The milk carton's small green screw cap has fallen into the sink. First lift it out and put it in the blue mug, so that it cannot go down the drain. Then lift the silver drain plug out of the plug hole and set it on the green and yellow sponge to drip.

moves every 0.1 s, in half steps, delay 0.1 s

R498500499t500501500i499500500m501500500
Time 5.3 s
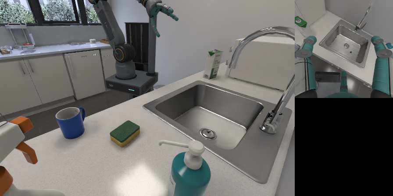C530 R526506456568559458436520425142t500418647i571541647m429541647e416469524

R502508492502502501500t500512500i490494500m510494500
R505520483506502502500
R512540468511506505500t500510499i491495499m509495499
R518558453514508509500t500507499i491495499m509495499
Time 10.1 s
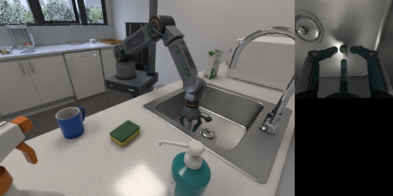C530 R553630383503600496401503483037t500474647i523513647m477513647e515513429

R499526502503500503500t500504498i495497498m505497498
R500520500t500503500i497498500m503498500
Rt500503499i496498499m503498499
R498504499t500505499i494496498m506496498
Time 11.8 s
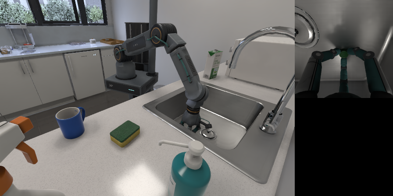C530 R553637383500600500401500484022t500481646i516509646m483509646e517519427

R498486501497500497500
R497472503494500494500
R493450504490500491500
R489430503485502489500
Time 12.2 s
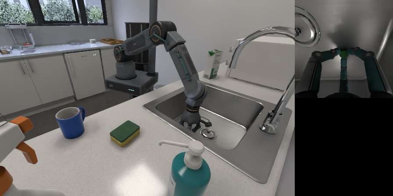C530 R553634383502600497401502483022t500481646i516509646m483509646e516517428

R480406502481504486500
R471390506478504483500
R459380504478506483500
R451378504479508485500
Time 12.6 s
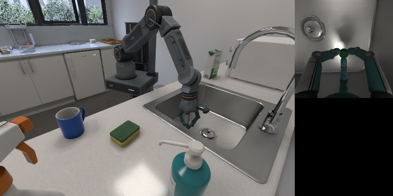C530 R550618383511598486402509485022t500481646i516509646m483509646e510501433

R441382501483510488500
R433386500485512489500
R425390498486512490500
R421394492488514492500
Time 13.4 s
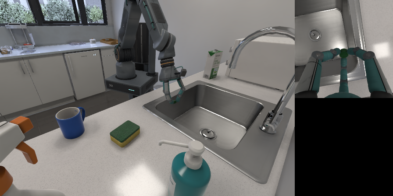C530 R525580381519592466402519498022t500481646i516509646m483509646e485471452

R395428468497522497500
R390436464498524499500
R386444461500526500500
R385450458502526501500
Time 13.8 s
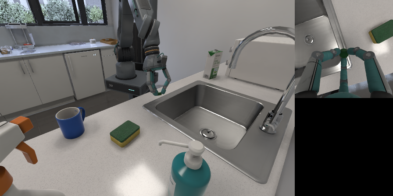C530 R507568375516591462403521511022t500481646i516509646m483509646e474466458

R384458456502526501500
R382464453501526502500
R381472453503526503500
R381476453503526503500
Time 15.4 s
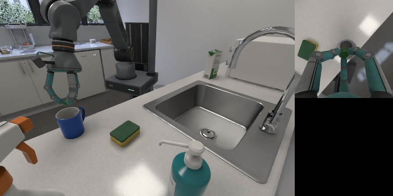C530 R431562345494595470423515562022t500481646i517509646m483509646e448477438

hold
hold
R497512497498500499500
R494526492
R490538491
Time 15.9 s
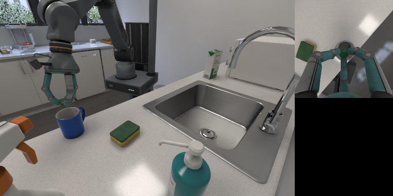C530 R430563344494595470424515563022t500481646i516509646m483509646e447478437

R492540491
R495534496
R498528499t500506498i492496497m508495496
Rt500502499i497499499m503498499
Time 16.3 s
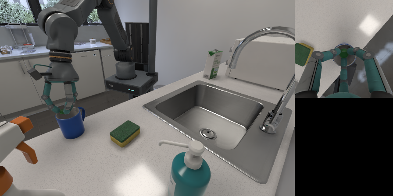C530 R429570343494595469424516563022t500481646i516509646m483509646e446480434

R499506502t500499500i501500500m499501500
Rt500497500i503501500m497502500
Rt500497500i503501500
hold
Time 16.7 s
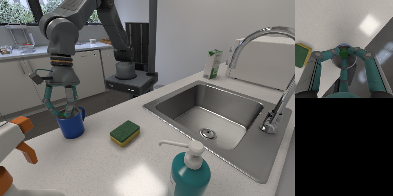C530 R429572343494595469424516563026t500479646i518510647m481511647e446481433

Ri501501500
Rt500499500i501501500m499501500
Rt500499500i501501500
Rt500499500
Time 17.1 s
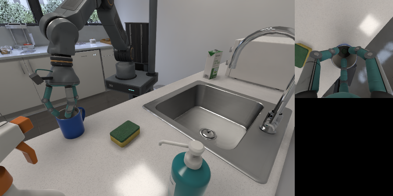C530 R429572343494595469424516563031t500477646i521511647m479512646e446481433

Rt500499500
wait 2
R504484507498500499500
R512470514496498501500
R535458528494492500500
R564456538492488500500
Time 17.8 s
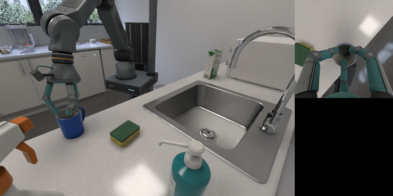C530 R430569344494595468423516562032t500476646i521512647m479512646e446480435

R590466547492482500500
R609480552492478500500
R618496553494476500500
R622504552496474501500
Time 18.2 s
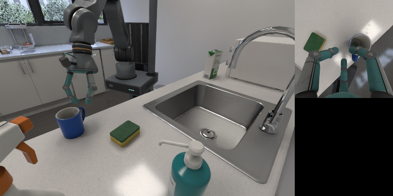C530 R446564351498593463417519552032t500476646i521512647m479512646e452472444

R623512550496474499500
R623516548496474499500
R621520548498474499500
R621522548498474499500
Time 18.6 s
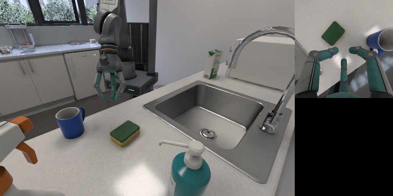C530 R468566359503592460410520538032t500476646i521512647m479512646e460468451

R621524548499474498500
R622526546499474498500
R620528545499474498500
R620532545500474500500
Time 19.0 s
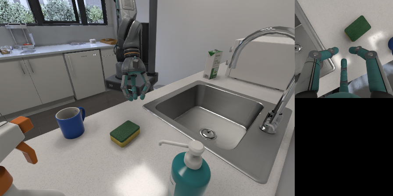C530 R490571367510591460405520524032t500476646i521512647m479512646e467467454

R619534543500474500500
R619536543500474500500
R619538543501474498500
R619540543501474498500
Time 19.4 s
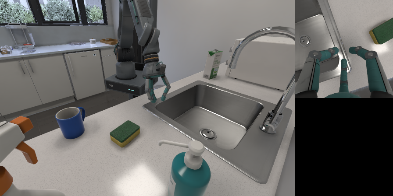C530 R511577374515591462402520509032t500476646i521512647m479512646e476468453

R617546540500474500500
R615546540500474500500
R615550540502476501500
R614552539502476499500
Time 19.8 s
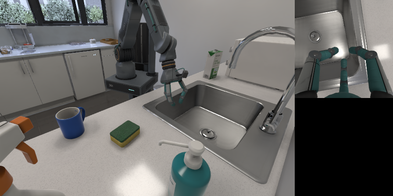C530 R532585381520592465402519494032t500476646i521512647m479512646e487472451

R614556537502476499500
R613558535502476501500
R611562532502478501500
R610566530502480501500
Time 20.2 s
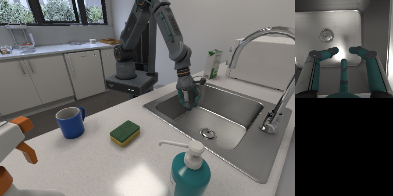C530 R552595387524592470404519480032t500476646i521512647m479512646e499480448

R606574524502480499500
R600580520502482501500
R587584510502484501500
R572582503502488501500
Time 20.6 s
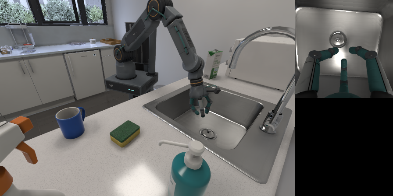C530 R571609391526593474406518470032t500476646i521512647m479512646e513492445

R549570496
R531554495
R514530496
R505512497500500500500
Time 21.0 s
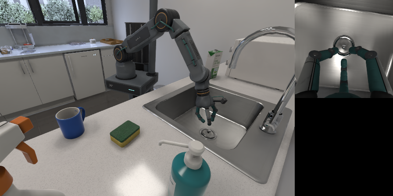C530 R580621391527593476408518466032t500476646i521512647m479512646e521504442

hold
hold
hold
R501508496
R506520494
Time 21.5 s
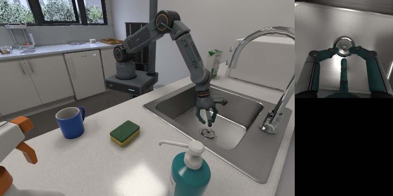C530 R580622391527593476408518466032t500476646i521512647m479512646e522506441

R509536490
R512542489
R507540492
R504532493t500501500i499500500
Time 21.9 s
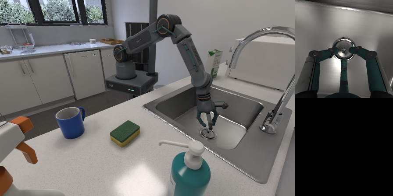C530 R582627389527593476408518466032t500476646i521512647m479512646e524511440

R501524498t500504499i494497498m505497498
R500520500t500503500i498499500m502498500
Rt500505498i493496497m507496497
Rt500499501i501501501m499501501
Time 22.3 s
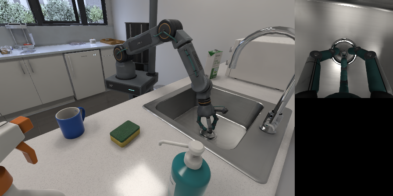C530 R582633388527593476408518466026t500479646i518510646m482510646e526515438

Rt500504499i494497498m505497498
Rt500508497i490494495m510494495
Rt500499501i502501501m499501501
Ri504503502m497503502
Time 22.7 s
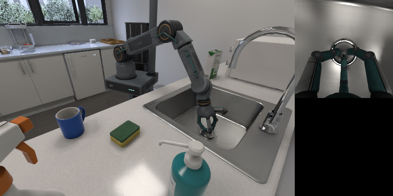C530 R583633388527593476408518466018t500483645i515508645m484508645e526516438

Rt500501500i496499499m503499499
Rt500510496i487493494m512493494
Rt500515493i481489489m518489490
Rt500509496i486492493m514492493
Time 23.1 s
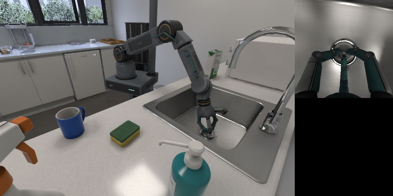C530 R583633388527593476408518466018t500483645i514508645m485509645e526516438

Ri487493492m513493493
Rt500509495i486493492
Ri486492492m514493493
hold
Rt500510495i485492491m515493492
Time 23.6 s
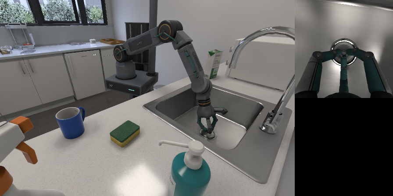C530 R583633388527593476408518466016t500484645i514508645m485508645e526516438

hold
R498492499i484492491m515492492
R498482499t500511495m516492491
R494462498
R490440497499500498500
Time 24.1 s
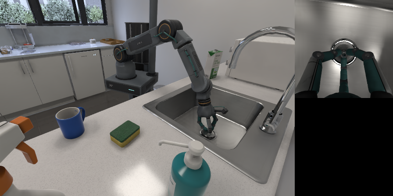C530 R583632388527593476408518466016t500485645i513508645m485508645e526515438

R477420493499504498500
R464400487499506498500
R448390480499510498500
R435388474498512499500
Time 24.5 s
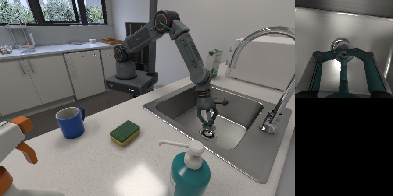C530 R579618387528593475407519468016t500485645i513508645m485508645e521506440

R423394470500514500500
R416398468500516500500
R411404464500518500500
R407408461500518500500
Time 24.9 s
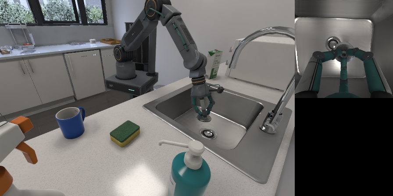C530 R565600381526592472405520476016t500485645i513508645m485508645e510491443

R404414460500518500500
R400418457500520500500
R396424456500520500500
R395430453500522500500
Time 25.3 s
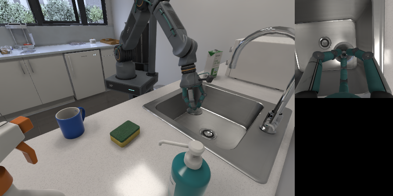C530 R549585374523592469403520487016t500485645i513508645m485508645e498481445

R391438452502522501500
R388444449502524501500
R384452448503524503500
R383460445503526503500t500510495i484491491m517493491
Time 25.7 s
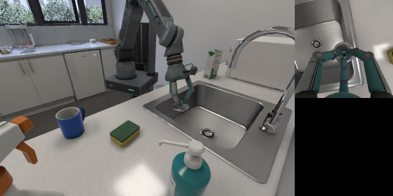C530 R530574365519592467402520500016t500485645i513508645m485508645e487476446

R383470445505526504500
R382478443505526504500
R380486442505526504500
R380494442507526504500
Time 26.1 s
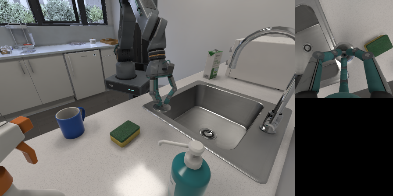C530 R509570356512594468403518516016t500485645i514508645m486508645e478475443

R383504445507524504500
R391512448508522502500
R407518457508520502500
R428518468506516502500
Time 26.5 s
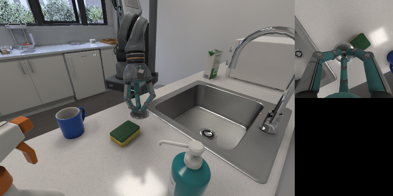C530 R489571346506595471406516530016t500485645i514508645m486508645e471479436

R455514482504510501500
R478506491
hold
R498498501
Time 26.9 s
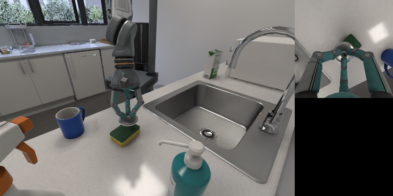C530 R482573342504596473408514536016t500485645i514508645m486508645e468482431

hold
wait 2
R492512500
R484526497
R480540496
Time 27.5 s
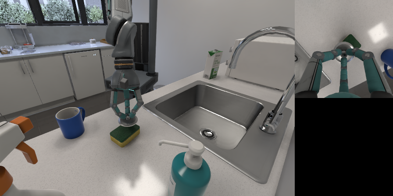C530 R481575342504596473408514536016t500485645i514508645m486508645e468482431

R484542497
R490538499
R494530500t500507497i487494493m513494494
R496516501499500502500t500502499i496498498m504498498
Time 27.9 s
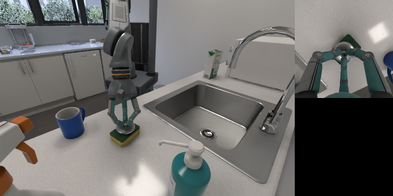C530 R479582341504596473408514536016t500485645i514508645m486508645e467485428

R498506501t500499500i501500500m499500500
Rt500497500i503501500m498502500
hold
hold
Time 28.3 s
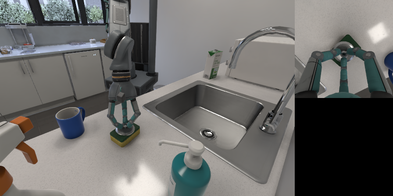C530 R478584341503596473408513536020t500482645i516509645m484509645e467486428

hold
hold
R499484504
R498468508t500494500i505504500m495502500
R497446516496500499500t500488501i510507501m490505501
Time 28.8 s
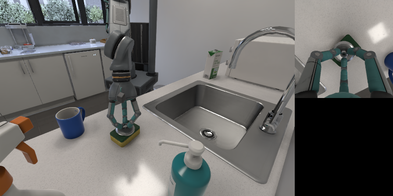C530 R478583341503596473408513536022t500481645i517509645m483510645e467486428

R495430524494500498500t500488501i510506501m490505501
R494412534488500498500t500492501i507504501m492504501
R493400544486500498500t500496501
R494400548484500497500i502501500
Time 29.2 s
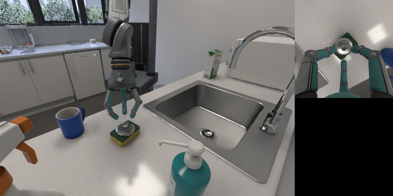C530 R478573344504595470408515536045t500469646i526515646m474515646e466479435

R492410548484500497500m499501500
R493432538486500498500
R493452529490500499500
R497472518
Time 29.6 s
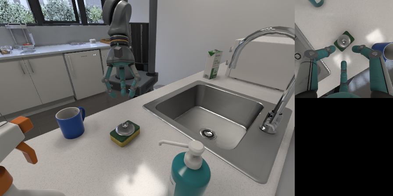C530 R477557352505592460408520534049t500467647i528516646m472516646e464469449

hold
hold
hold
hold
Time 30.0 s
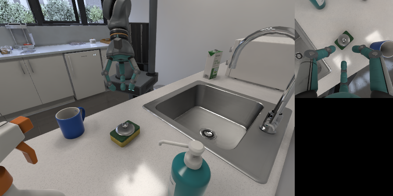C530 R477554354505591458408521533049t500467647i528516646m472516646e464467453

hold
hold
hold
hold
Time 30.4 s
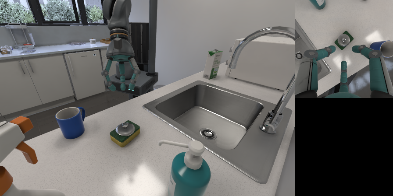C530 R477554354505591458408521533049t500467647i528516646m472516646e464467453

hold
hold
hold
hold
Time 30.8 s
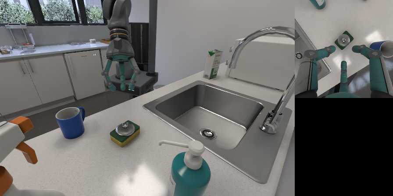C530 R477554354505591458408521533049t500467647i528516646m472516646e464467453

done
